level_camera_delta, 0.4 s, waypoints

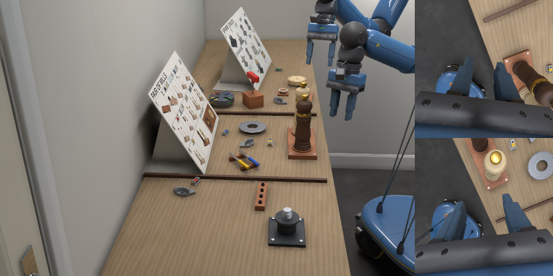R 352 546 1634, -13 93 -33, -93 0 37, 60. L 361 607 1342, -10 99 -12, -78 0 63, 36. Base. Camera 1614, -2 45 89, 100 4 0

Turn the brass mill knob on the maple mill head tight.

R507499506498501501500 L500501499 B500500500
